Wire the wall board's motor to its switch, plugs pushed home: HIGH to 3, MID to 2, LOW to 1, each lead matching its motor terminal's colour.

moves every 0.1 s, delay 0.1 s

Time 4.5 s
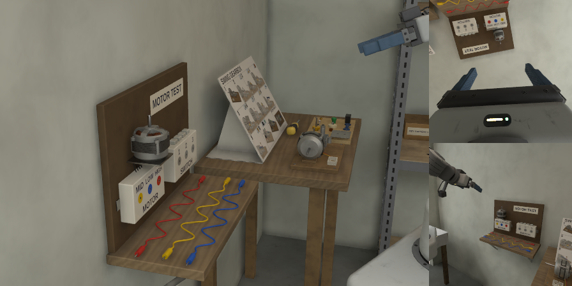C520 R573548517408536513482488402110e600479434

hold
B504500500
B513500500
B525500500
B536500500
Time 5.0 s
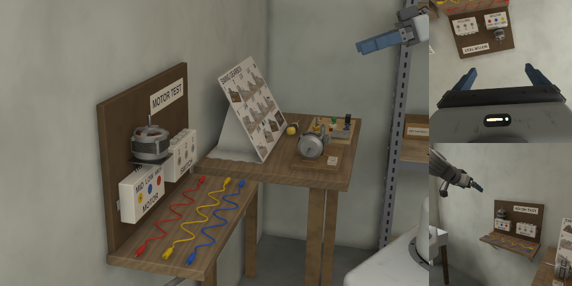C520 R570547520408536513482488402110e596479437

B543500500
B545500501
B542500501
B535500501
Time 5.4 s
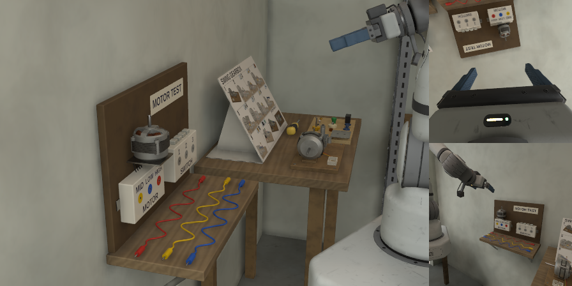C520 R558548533408536513482488402110e585479449

B525500501
B513500501
hold
hold
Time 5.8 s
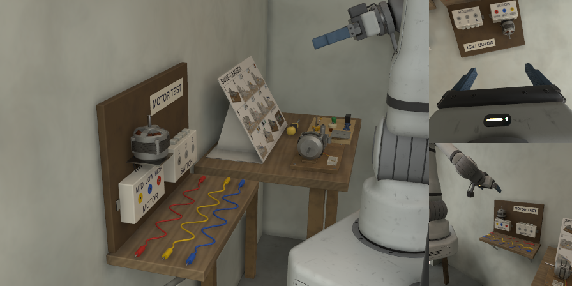C520 R553548537408536513482488402110e580479454

hold
hold
hold
hold
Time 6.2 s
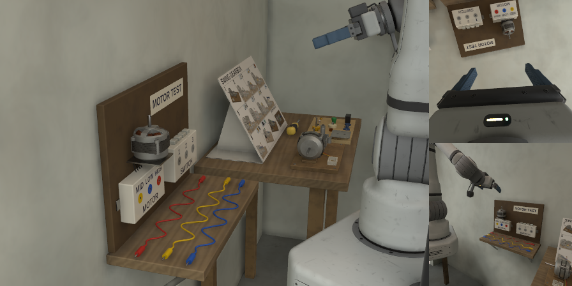C520 R553548537408536513482488402110e580479454

R500501500 B500500500
R500505502500500498500
R500512506501499495500
R499521510503498492500
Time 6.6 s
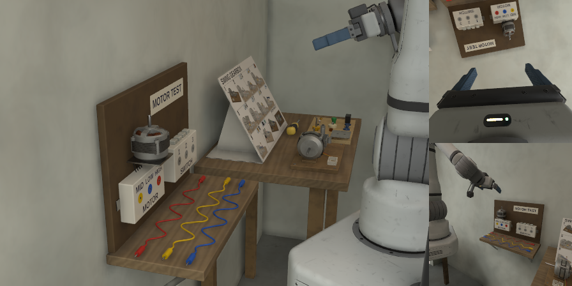C520 R553550538409538513482489402110e580479455

R499530514504496488500
R500539517505495484500
R501547519507493481500
R501554521510490478500
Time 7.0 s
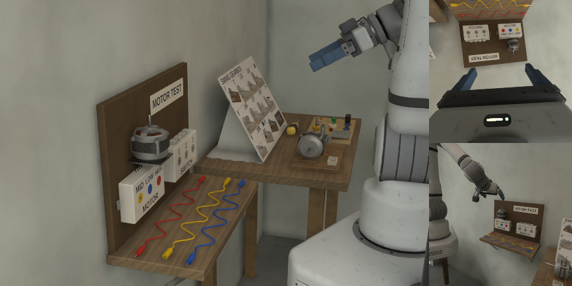C520 R553562543415552511486498401110e582479461

R502559524512487475500
R502562527514484472500
R502564530517481471500
R501563533520477470500
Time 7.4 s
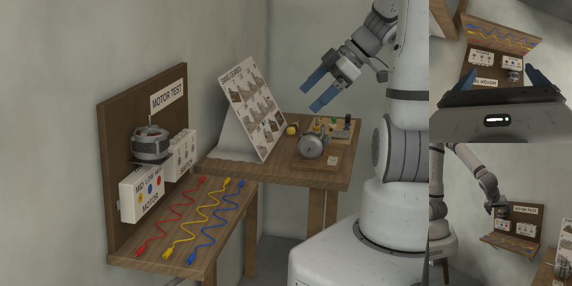C520 R554589555440580507513519403110e583481480

R499560537522473470500
R494556540523470471500
R487551542525468472500
R479546543526466474500
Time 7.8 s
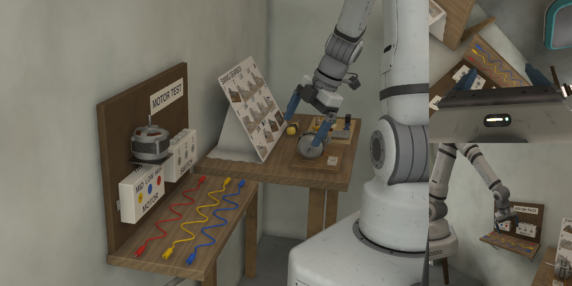C520 R552612570470594517560532426110e576487499

R470539542527465476500
R462533539527464478500
R454528535527464481500
R448523528526465484500
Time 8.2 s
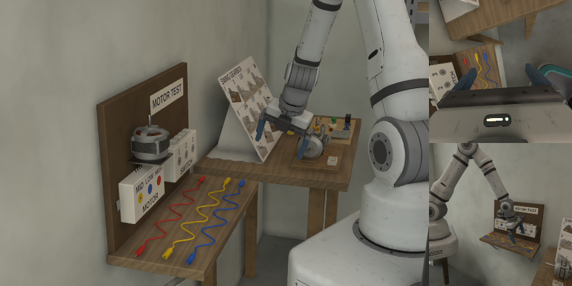C520 R537627586485590541594526478110e563496513

R444518522524468487500
R443514514522471489500
R446511508520474492500
R452509503517477494500
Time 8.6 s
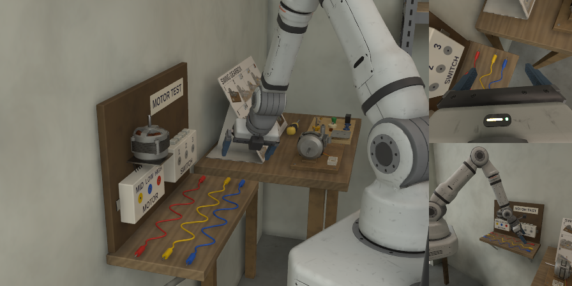C520 R518633592479579557597512519110e552503518

R460507500513481496500
R469505498510486497500
R479503498507491499500
R489501498504495500500
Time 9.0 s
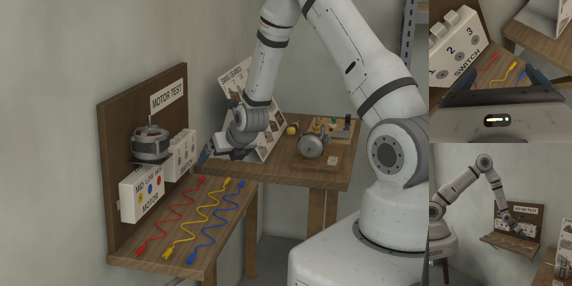C520 R502636592468570564589500545110e542510521

hold
R500500499500500500500
R501500500
hold
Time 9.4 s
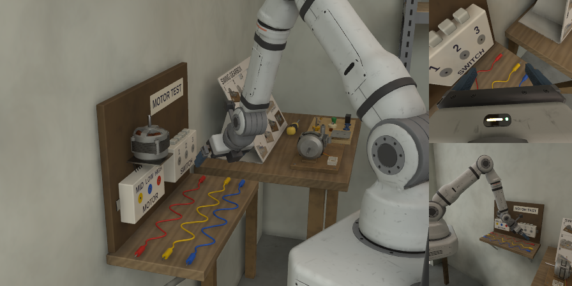C520 R501636592467569564589500546110e541511521

hold
hold
R498506504500503500464
R495513509500507500500
R491522515500512500500
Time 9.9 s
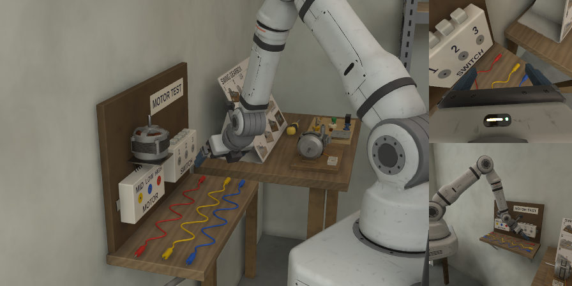C520 R500639593469569566591500542110e539513522

R490525519500515500500
R492524518500514499500
R495519514500511500500
R496515514500509498500
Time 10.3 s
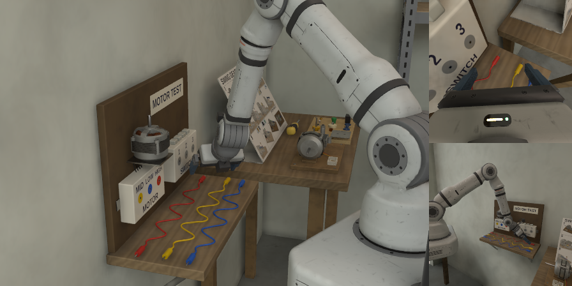C520 R497647600480569570597501526098e532522526

R497511508
R500503503
R501501502500501500500
R500501502
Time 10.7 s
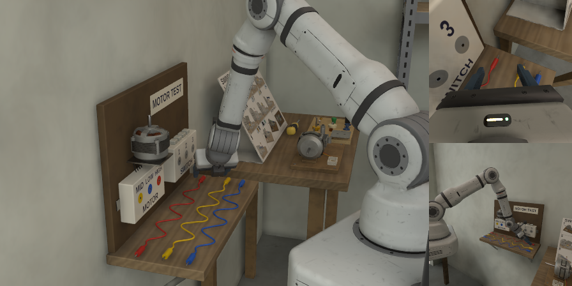C520 R497650602484569571598500522074e530526527

hold
hold
hold
R500500500
R500503503
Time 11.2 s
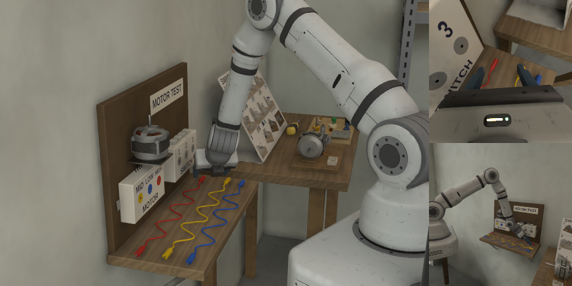C520 R496650602485569571598500522074e530526527

R499507508500499500500
R498511513500498500500
R497512514
R498511512500499500500
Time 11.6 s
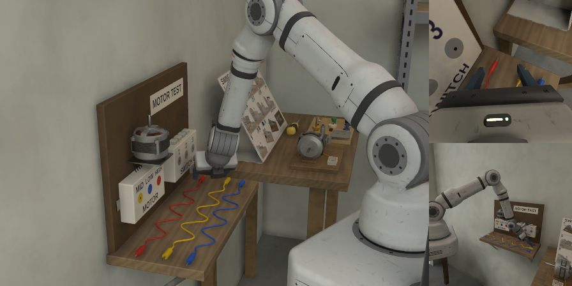C520 R496654607483569570597500523074e530530530

R498509510
R499506507
hold
hold
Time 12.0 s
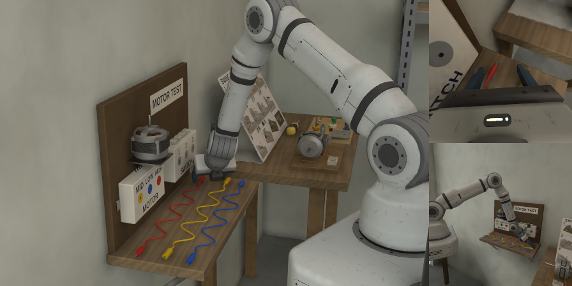C520 R495657609483569570597499524074e529533532

hold
R500501501500500500460
R500501501500500500460
R500500501500500500460
R499500500500499501460
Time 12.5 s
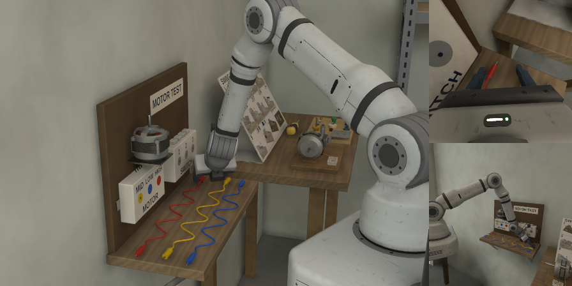C520 R496657609484569570597499523060e529533532

R498500500500499501460
R499500500500500501460
R499500500500500500460
R499500500500500500467
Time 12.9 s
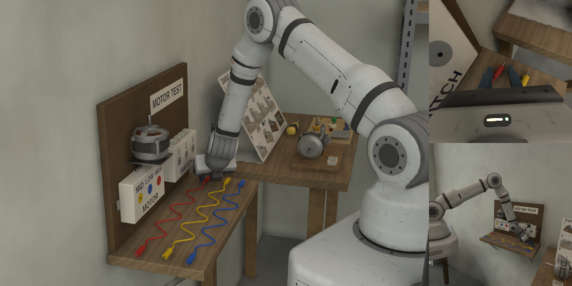C520 R495657609484569571597499524024e529533532

hold
hold
hold
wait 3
R504493499
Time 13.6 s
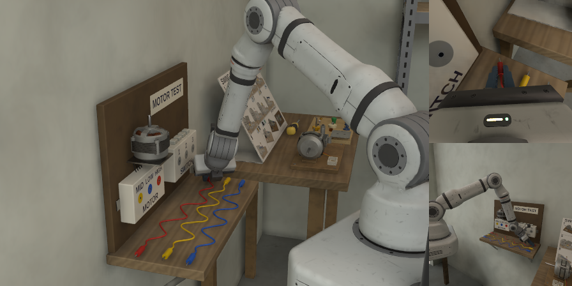C520 R495657609483569570597499524012e529533532

R508485497500498500500
R510481496500492500500
R509483495500486500500
R508484496500482500500
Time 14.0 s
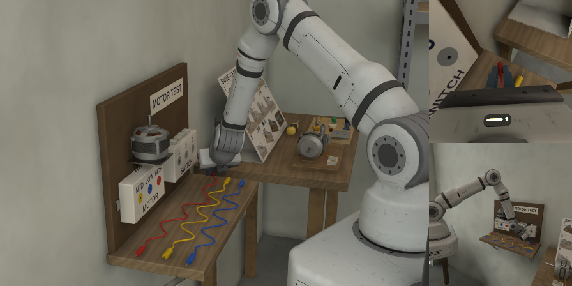C520 R498651608477569569594499533012e535527531

R507484495500480500500
R507484494499480500500
R507484493499480500500
R506484493500480500500
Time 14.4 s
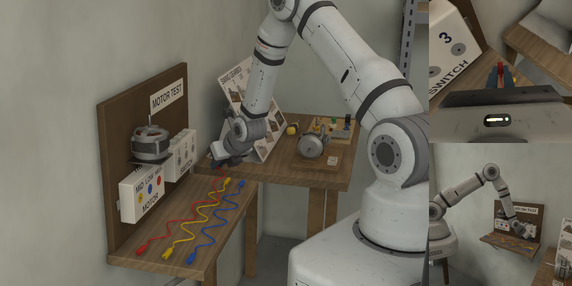C520 R501644606459569559582500557012e544521532

R506485491500480500500
R505485491500480500500
R504485490500481500500
R503485489500480500500
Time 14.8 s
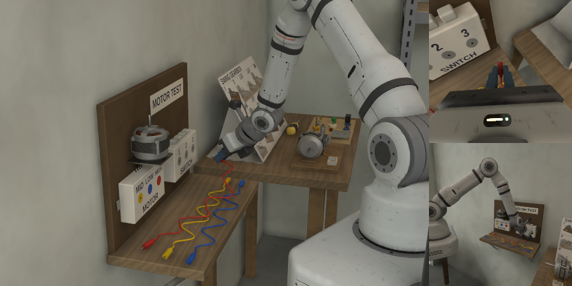C520 R503638603445569547564500577012e552516532

R501485488500480500500
R497485491500480500500
R491486493500481500500
R486491497500483500500
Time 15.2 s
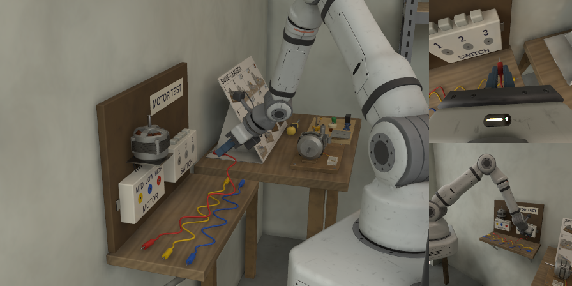C520 R502632599434569530542500591012e557514532

R484495500500486500500
R485498502500491500500
R489498502
R493499501
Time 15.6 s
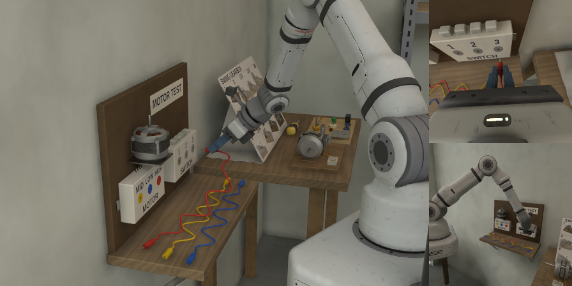C520 R496631599431569521529500596012e555516533

R496500501
hold
R499500500
hold
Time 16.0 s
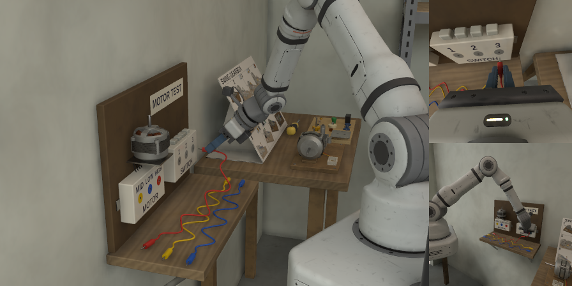C520 R495631599431569521529500596012e555516533

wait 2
R495499501
R491499502
R490499502
R492500502
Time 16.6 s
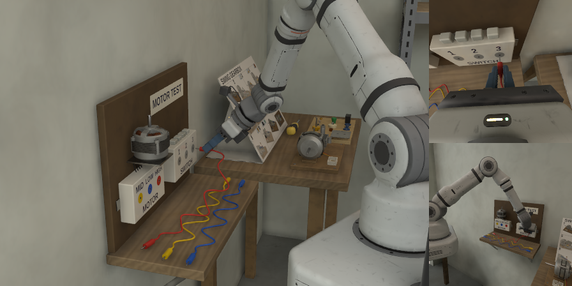C520 R492631600431569521529500596012e553517533

R494499502
R495500502
R496499501
hold
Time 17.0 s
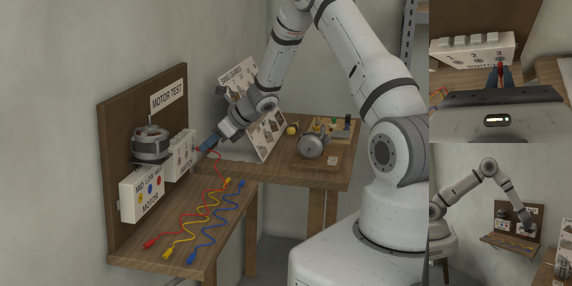C520 R491631601431569521529500596012e552517533

hold
R496500501
R493500502
R491500502
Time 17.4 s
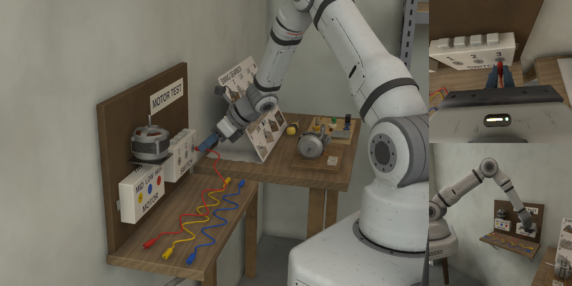C520 R490631601431569521529500596012e551518533

R491499502
R490499503
R489500503
hold
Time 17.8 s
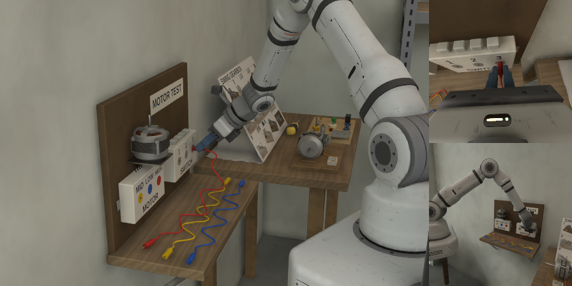C520 R488631602432570521529500596012e550518533

hold
hold
R496499501
R500499499
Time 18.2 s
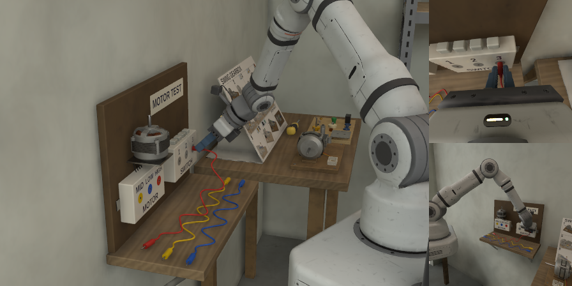C520 R488631602432570521529500596012e550518533

R501499499
hold
R501499499
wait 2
R501499499500500500510
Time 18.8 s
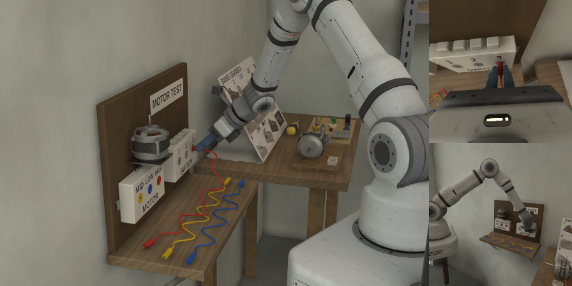C520 R488631602431569521529500596012e551518533

R500499500
hold
hold
hold
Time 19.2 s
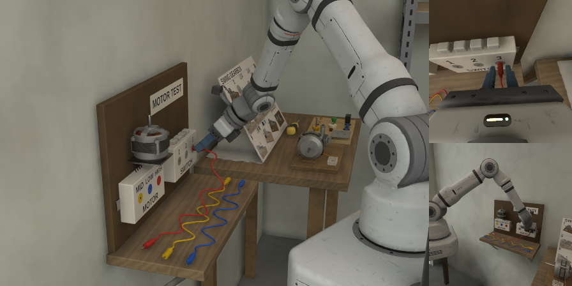C520 R488631602431569521529500596022e551518533

R504493494500500500508
R508486486500499500500
R508480470500495500500
R505482455500490500500
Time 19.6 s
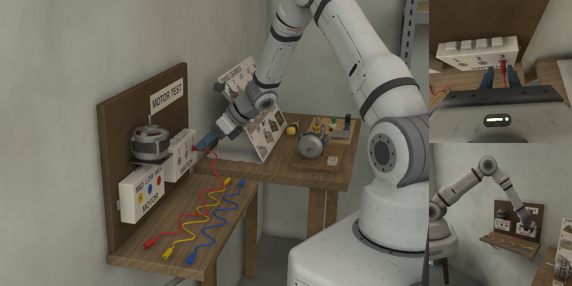C520 R491626596431569520527500596030e553513529

R498486444500486500500
R493491440500485499500
R490495439500485499500
R488498439499484499500
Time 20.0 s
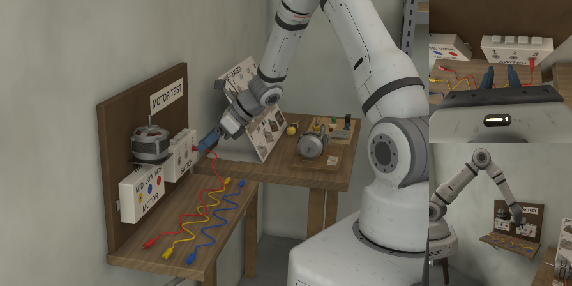C520 R489622573429570507509499600030e553504520

R488500439499484500500
R486501440500484500500
R486503440500485499500
R485504440500485499500
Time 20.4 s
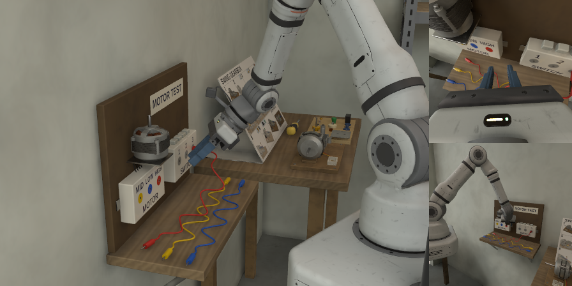C520 R484622549429570491487499599030e549500513

R485508441499485499500
R484512443499485500500
R482520448499485500500
R481529454500485500500
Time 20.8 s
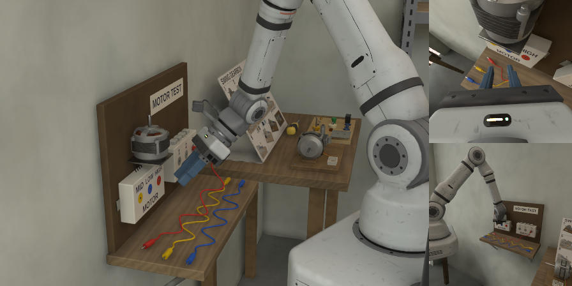C520 R477627526433570477467500595030e541501508

R479539466500485499500
R478544478500485499500
R479540491500488500500
R483531499500491500500
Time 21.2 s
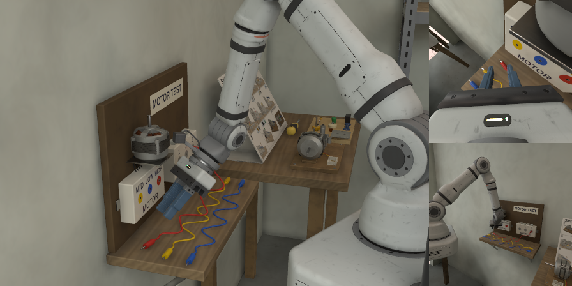C520 R469643516440571464449500586030e527514513

R490520502500495500500
R494513501500497500500
R497508500
R498505500
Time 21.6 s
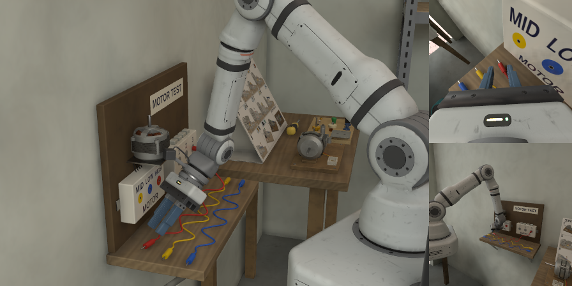C520 R466649517442571461445500583030e523520516

hold
hold
hold
R497503500500501500500
R494508500501502500500
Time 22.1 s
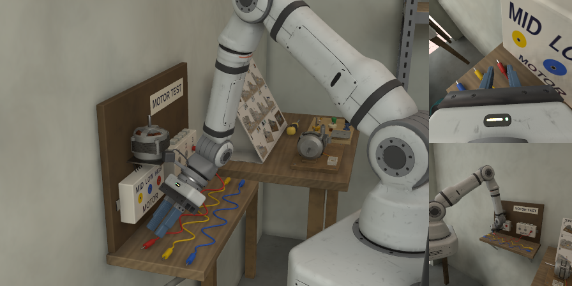C520 R465650517441571461445500584030e522521516

R492513499
R494514499
R495512498
R497509498
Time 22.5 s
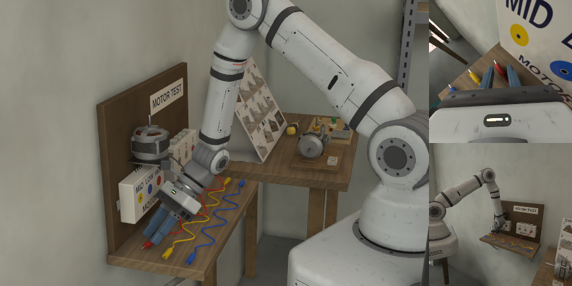C520 R462656516441571463446500584030e519525517

hold
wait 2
R500501499500500500470
hold
hold
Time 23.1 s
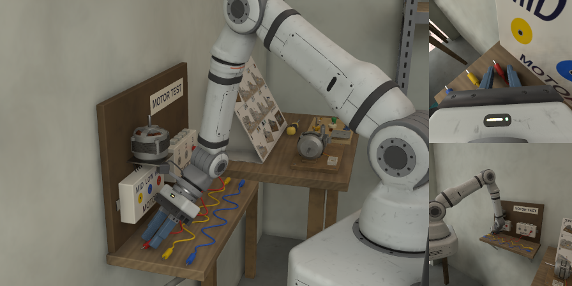C520 R462656516441571463446499584029e519526517

hold
hold
hold
hold
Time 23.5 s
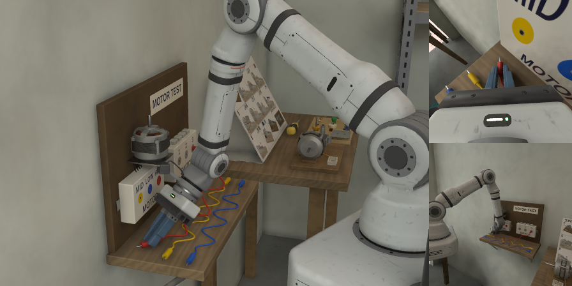C520 R462656516441571463446499584012e519526517

hold
R504493500500501500500
R510484500500503500500
R516475502500510500500
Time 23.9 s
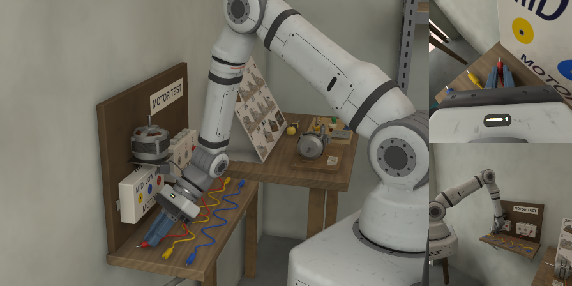C520 R463655516440571463447500585012e520523516

R519473505500516500500
R520474510500520500500
R520476514500521500500
R520478518499521500500
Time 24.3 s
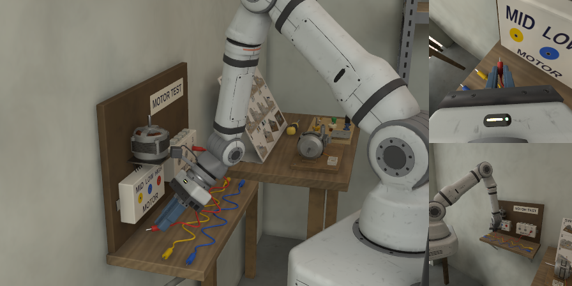C520 R470645519434571477467499594012e529512512

R520480521500521500500
R519483525500521500500
R518484526500521500500
R516485528500521500500
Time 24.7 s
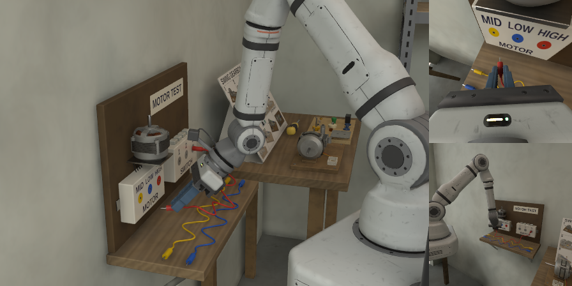C520 R478637527430571497496500600012e537505510

R512485529500520500500
R502487528500519500500
R492490525500517500500
R487494517500511500500
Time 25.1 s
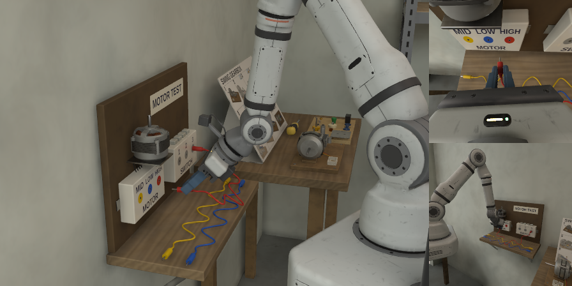C520 R481632539432571516523500597012e540501506

R488498509
R492499504
R495500501
hold
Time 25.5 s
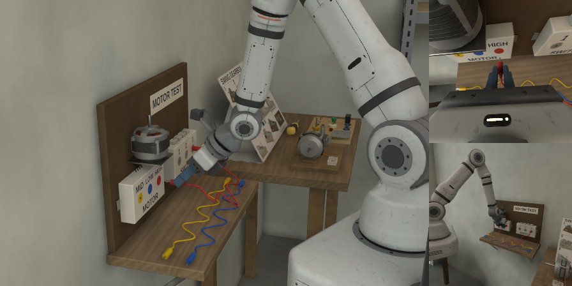C520 R477631542433571521529500596012e538501506

R499500500
hold
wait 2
R496499501501500500500
R493500502
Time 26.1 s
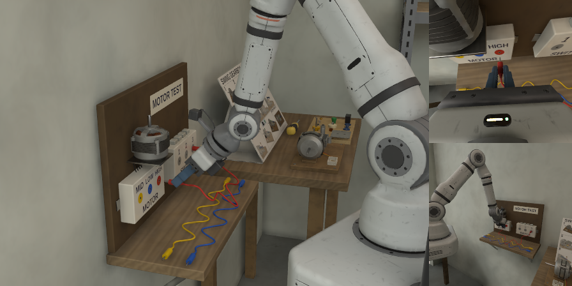C520 R476631543433571521529500596012e538501506

R491500502
R492500502
R493499502
R494499502
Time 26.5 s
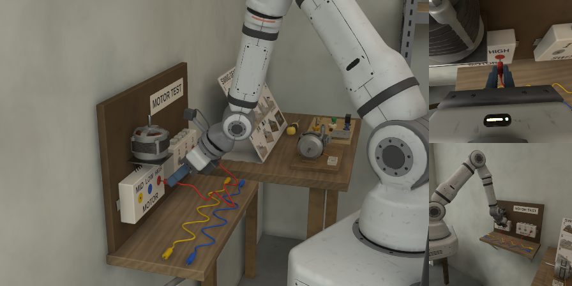C520 R473631543433571521529499596012e536502505

hold
hold
R498500501
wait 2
R495500502
R492500503
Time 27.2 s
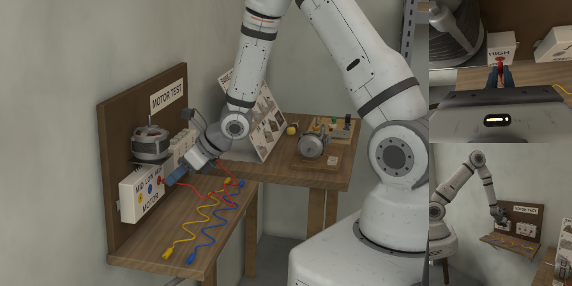C520 R472631544433571521529499596012e536502505

R490500503
R491500503
R488500504
R487500504
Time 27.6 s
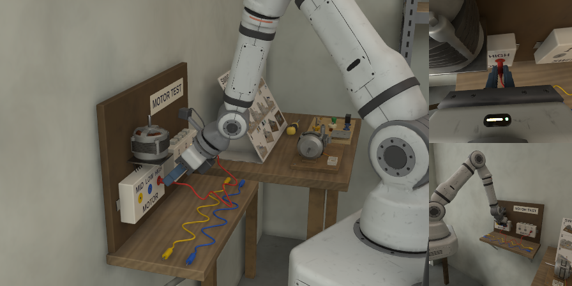C520 R471631544434572521529499596012e535503505

R487500504
hold
hold
R496500501
